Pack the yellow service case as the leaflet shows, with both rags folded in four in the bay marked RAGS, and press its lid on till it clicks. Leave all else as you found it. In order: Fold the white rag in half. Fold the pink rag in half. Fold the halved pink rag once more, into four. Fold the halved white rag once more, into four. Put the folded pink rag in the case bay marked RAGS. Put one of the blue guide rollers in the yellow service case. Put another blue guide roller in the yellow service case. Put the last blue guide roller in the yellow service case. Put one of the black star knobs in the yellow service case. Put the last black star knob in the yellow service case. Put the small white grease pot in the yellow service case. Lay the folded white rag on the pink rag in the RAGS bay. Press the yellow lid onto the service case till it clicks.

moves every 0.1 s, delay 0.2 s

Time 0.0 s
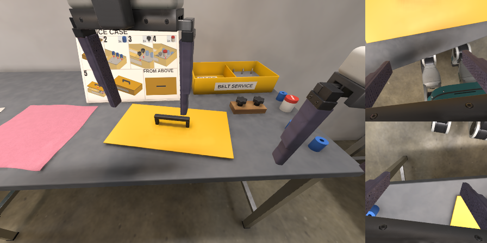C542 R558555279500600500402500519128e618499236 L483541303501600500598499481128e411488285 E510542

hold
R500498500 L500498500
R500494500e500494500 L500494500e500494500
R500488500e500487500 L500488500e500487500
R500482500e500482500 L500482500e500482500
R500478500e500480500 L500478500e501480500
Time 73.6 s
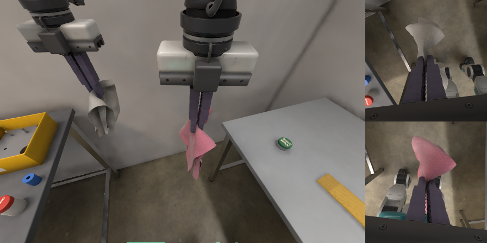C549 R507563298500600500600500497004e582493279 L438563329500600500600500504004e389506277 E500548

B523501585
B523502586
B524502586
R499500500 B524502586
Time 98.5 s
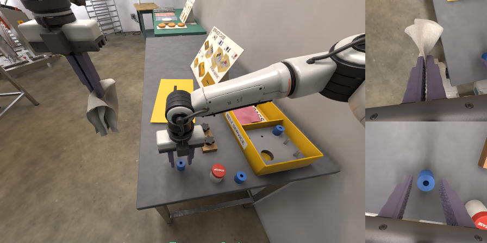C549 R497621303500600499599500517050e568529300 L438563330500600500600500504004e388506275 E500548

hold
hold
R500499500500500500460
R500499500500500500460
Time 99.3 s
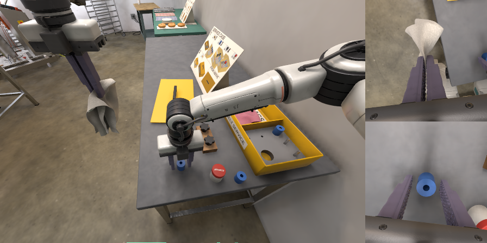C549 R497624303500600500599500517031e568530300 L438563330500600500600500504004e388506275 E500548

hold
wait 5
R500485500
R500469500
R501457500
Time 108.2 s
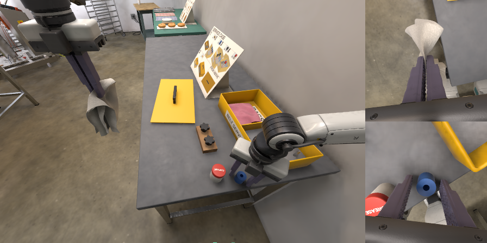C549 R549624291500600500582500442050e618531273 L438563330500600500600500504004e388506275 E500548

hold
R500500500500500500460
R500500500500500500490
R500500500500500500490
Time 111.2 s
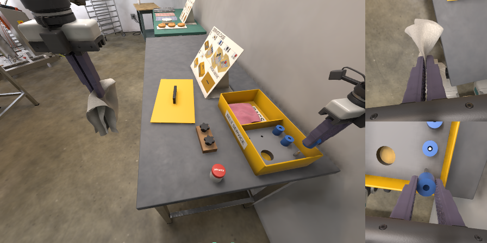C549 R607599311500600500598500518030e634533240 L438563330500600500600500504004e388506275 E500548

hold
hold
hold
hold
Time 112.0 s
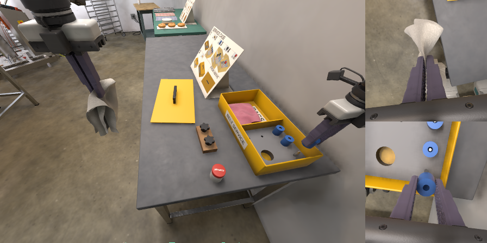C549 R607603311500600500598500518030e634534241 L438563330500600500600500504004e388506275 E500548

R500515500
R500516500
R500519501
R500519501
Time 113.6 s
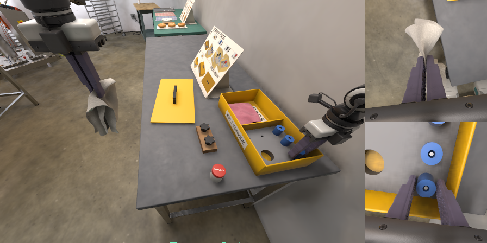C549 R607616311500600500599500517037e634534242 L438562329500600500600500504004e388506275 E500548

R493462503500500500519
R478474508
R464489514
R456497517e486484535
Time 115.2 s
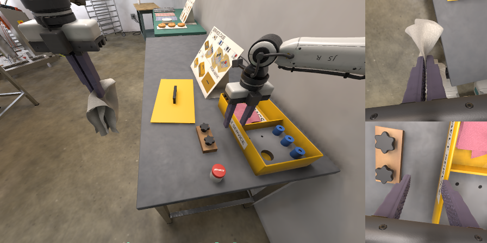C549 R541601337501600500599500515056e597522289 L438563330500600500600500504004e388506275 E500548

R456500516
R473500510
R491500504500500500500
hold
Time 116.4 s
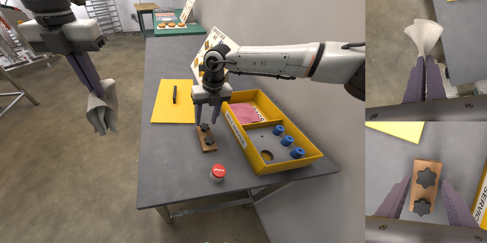C549 R523613343500600500599500515056e581529297 L438563329500600500600500504004e388506275 E500548

R500512500
hold
hold
R501500500501500500460
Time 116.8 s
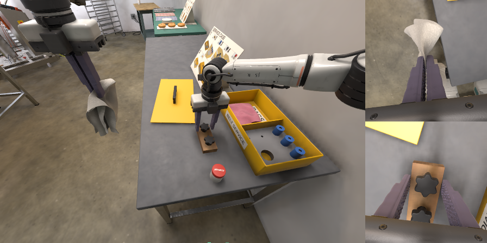C549 R523618343500600500599500515056e580531298 L438563329500600500600500504004e388506275 E500548

R501500500501500500460
R500500500500500500460
R500499500500500500460
R500500500500500500462
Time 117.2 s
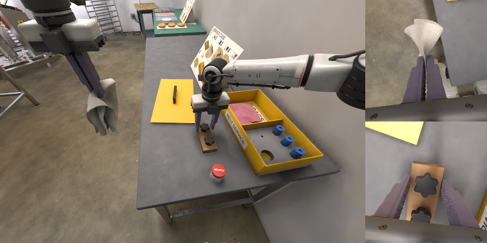C549 R524618343500600501599500515044e580531298 L438563330500600500600500504004e388506275 E500548

hold
hold
hold
hold
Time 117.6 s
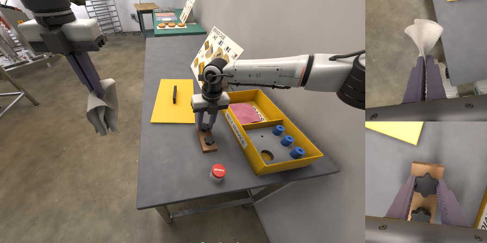C549 R524618343500600501599500515038e580531298 L438563330500600500600500504004e388506275 E500548

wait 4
R500484500
R500468500
R500456500
R502453499499501500500
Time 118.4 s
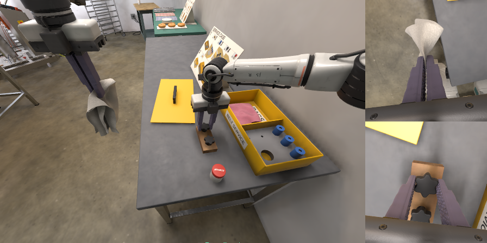C549 R524614343500600501599500515038e581528297 L438563329500600500600500504004e388506275 E500548

R513461498499503500500
R527474497500506500500
R540487494500509500500
R549496493499511500500
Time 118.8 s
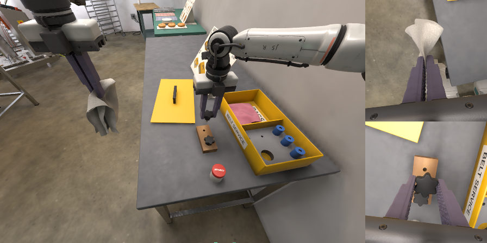C549 R530595342500600501599500510038e587520293 L438563330500600500600500504004e388506275 E500548

R552500493499512500500
R552501492499513500500e535498477
R552500492500513499500
R552499492500512499500
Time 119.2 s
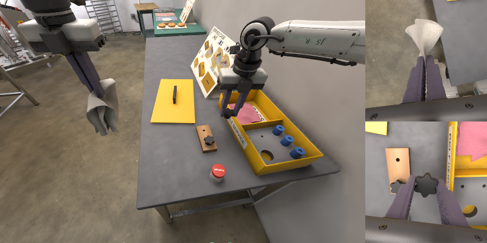C549 R552594339499600500600501492038e603519284 L438563329500600500600500504004e388506275 E500548

R553500492500512499500
R552501493500512500500
R546506493499511500500
R538513494499509499500
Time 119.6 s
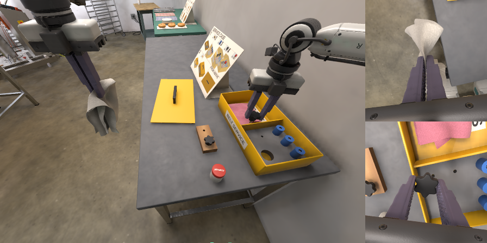C549 R575594335499600501596501474038e616521272 L438563330500600500600500504004e388506275 E500548

R522523497
R508531500
R501529501500500500500
R499522500e499503502
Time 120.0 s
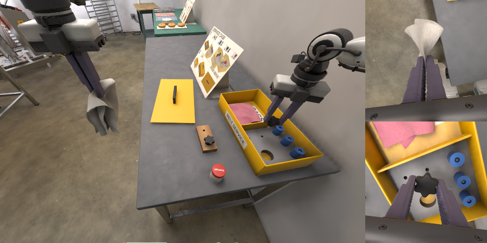C549 R585602333500600500594500466038e620526268 L438563330500600500600500504004e388506275 E500548

R499512500e499499501
Re500501500
R500500500
hold
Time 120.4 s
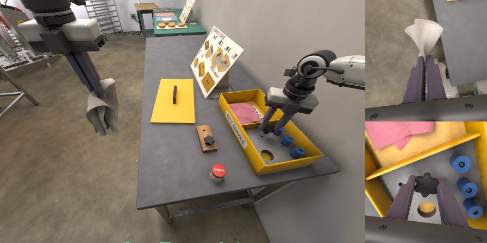C549 R585610334500600500594500466038e620527269 L438563330500600500600500504004e388506275 E500548

hold
R500501500
R500503500
R500504500
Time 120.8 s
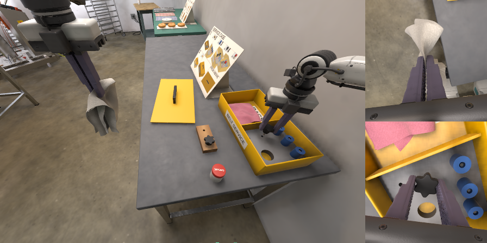C549 R585610334500600500594500466038e620527269 L438562330500600500600500504004e388506275 E500548

R500505500
R500507500
R500509500
R500512500
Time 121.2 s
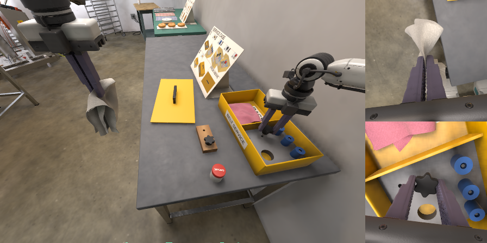C549 R585612334500600500594500466038e620528269 L438562330500600500600500504004e388506275 E500548

R500515500
R500512500
R500505500
hold
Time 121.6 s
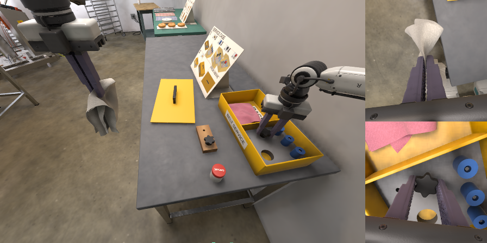C549 R585617334500600500594500466038e620530270 L438562330500600500600500504004e388506275 E500548

hold
R500502500500500500512
hold
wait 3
R500500500
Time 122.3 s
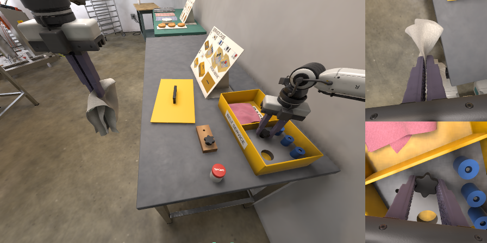C549 R585618334500600500594500466043e620530270 L438562330500600500600500504004e388506275 E500548

R500498500
R500487500
R500474500
R497464499
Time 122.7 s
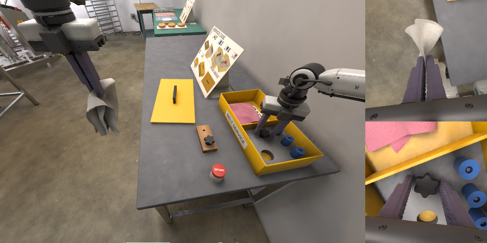C549 R585616334500600500594500466050e620530270 L438562329500600500600500504004e388506275 E500548

R492461499500498500506
R476473497500494500500e493487506
R459489494500490500500e487490514
R450498493500488500500e483492518
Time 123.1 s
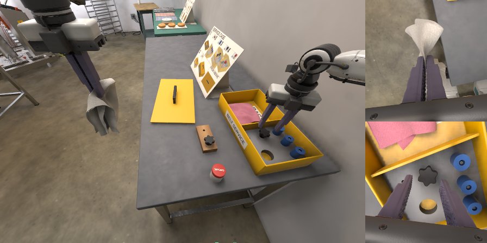C549 R580601333500600500595500470050e619524270 L438562330500600500600500504004e388506275 E500548

R447500492500487500500
R448500492499487500500
R448500492499487500500
R447500492500487501500
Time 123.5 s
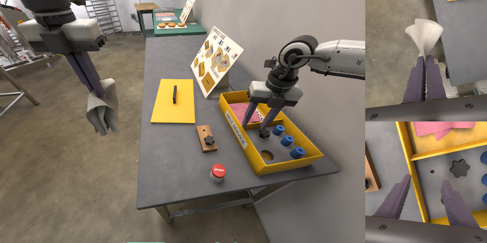C549 R561601330500600501599500486056e611522278 L438563329500600500600500504004e388506275 E500548

R447500493500487501500
R448500493500487501500e468495520
R450500493500488500500
R468499495500492500500
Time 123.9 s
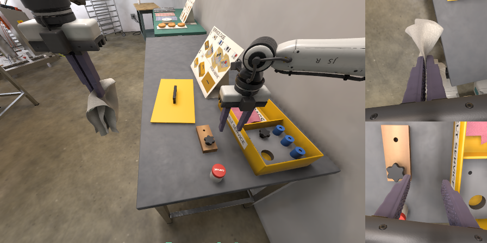C549 R537601327500600500600500506056e597520288 L438562330500600500600500504004e388506275 E500548

R489500498
R500500500
hold
hold
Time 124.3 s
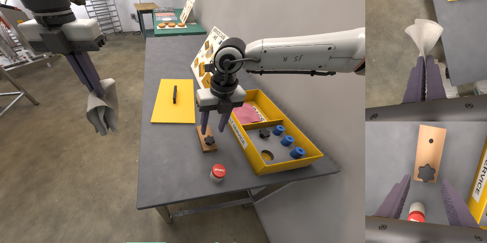C549 R526601326501600500599499516056e591520291 L438563330500600500600500504004e388506275 E500548

hold
hold
R500515501
R500530501
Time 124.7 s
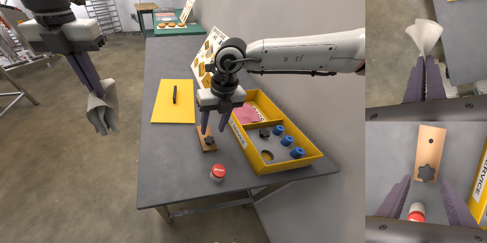C549 R526601326500600500599500516056e591520291 L438563330500600500600500504004e388506275 E500548

R500532500500501501500
R500526500
R500522500501500500500
R500519500
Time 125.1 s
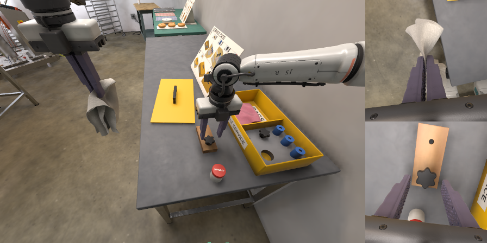C549 R526612326500600500599500515056e591526293 L438563329500600500600500504004e388506275 E500548

R500511500
R500503500
hold
R500500500500500500460
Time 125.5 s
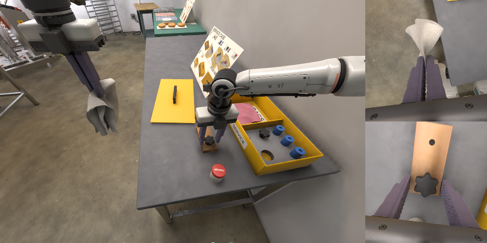C549 R526618326500600500599500515056e590528294 L438563330500600500600500504004e388506275 E500548

R500500500500500500460
R500500500500500500460
hold
hold
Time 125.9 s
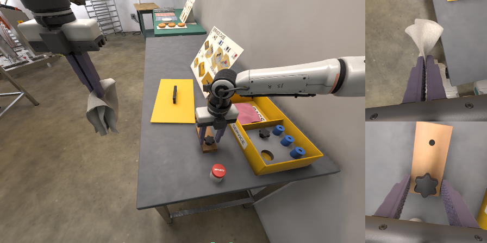C549 R526618326500600501599500515056e590528293 L438563330500600500600500504004e388506275 E500548

R500500500500500500461
hold
hold
hold
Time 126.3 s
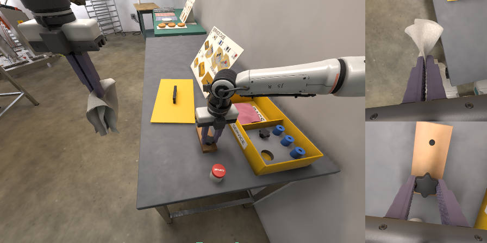C549 R526618326500600501599500515038e590528293 L438563330500600500600500504004e388506275 E500548

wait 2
R500484500
R500468500
R500456500
R502453500499501500500e503476493
R510461501499505500500
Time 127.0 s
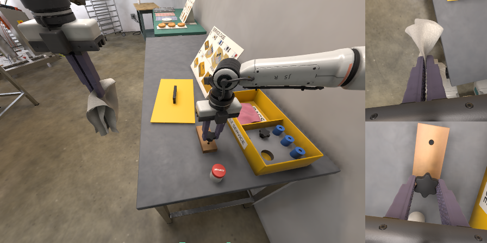C549 R526604326500600501599500515038e592523292 L438563330500600500600500504004e388506275 E500548

R519474503500510500500
R529487504500514500500
R535496504499517500500
R537500504499518500500
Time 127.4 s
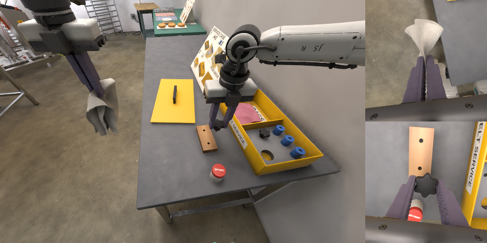C549 R534594327499600501600501501038e598517287 L438562330500600500600500504004e388506275 E500548

R537501505500518499500
R537501505500519499500
R537500505500519499500
R537500505500518499500e517501485
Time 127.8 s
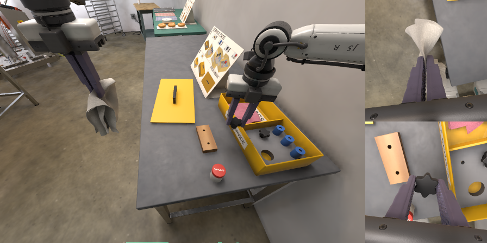C549 R552594329500600500595500470038e608518280 L438562330500600500600500504004e388506275 E500548

R536501504500518500500e516499484
R533505504500516500500e514504487
R528511504500513500500e511508491
R516523502500508499500e506508496
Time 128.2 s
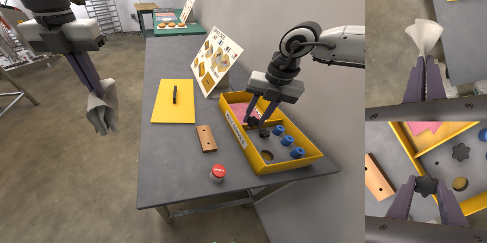C549 R566595330499600500586501449038e615520274 L438563330500600500600500504004e388506275 E500548

R505531501
R500530500
R500523500
R500513500
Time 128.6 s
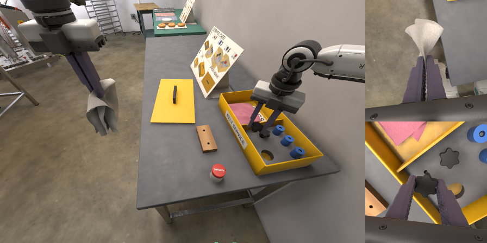C549 R570606331500600500582500443038e616524274 L438563329500600500600500504004e388506275 E500548

hold
hold
hold
R500503500
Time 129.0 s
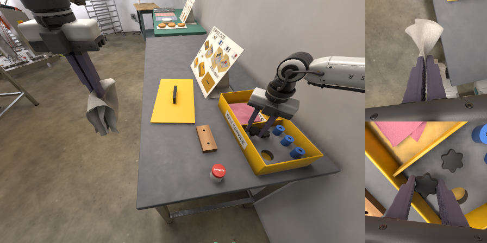C549 R570610331500600500582500443038e616525274 L438563330500600500600500504004e388506275 E500548

R500507500
R500510500500501500500
R500511500
R500514500
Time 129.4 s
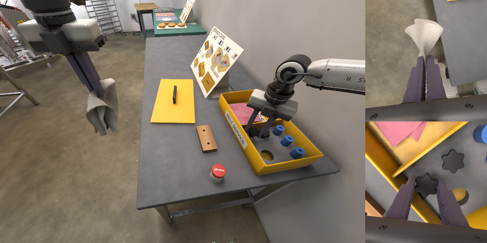C549 R570612331500600500582500442038e616526274 L438563330500600500600500504004e388506275 E500548

R500515500
R500509500
R500503500
hold
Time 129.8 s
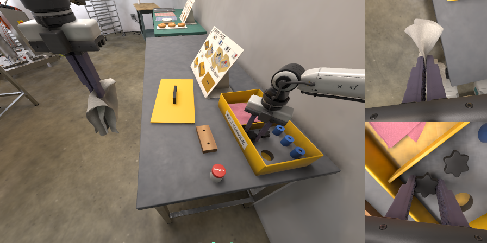C549 R570618331500600500582500442038e615528275 L438563330500600500600500504004e388506275 E500548

hold
hold
R500502500500500500512
hold
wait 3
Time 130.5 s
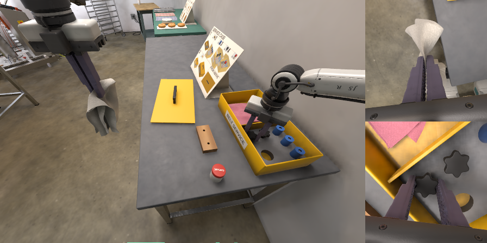C549 R570618331500600500582500442050e615529275 L438563330500600500600500504004e388506275 E500548

hold
R500492500
R500480500
R499469499
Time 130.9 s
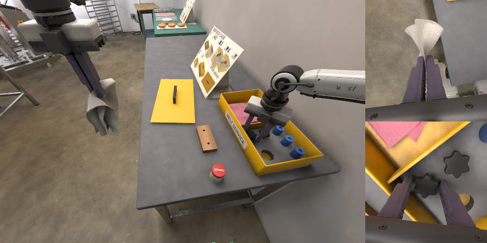C549 R570616331500600500581500442050e616528275 L438563329500600500600500504004e388506275 E500548

R497462498
R490467491500500500512e500485496
R478482480e499486497
R469493471
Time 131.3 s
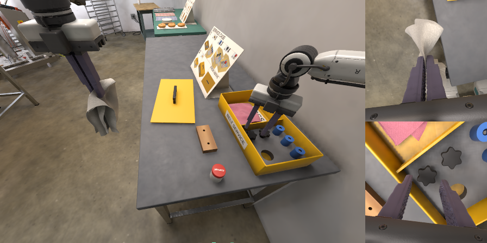C549 R567602328500600501581500442050e616523273 L438563330500600500600500504004e388506275 E500548

R465498467499500500500
R463499466
R463500466
R463499466
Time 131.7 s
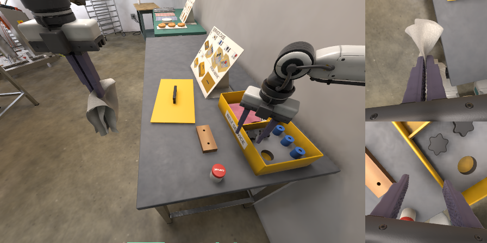C549 R553601316500600501582500442062e614519274 L438563329500600500600500504004e388506275 E500548

R463499466
R463500466
R463500466e477490516
R472500474e481490512
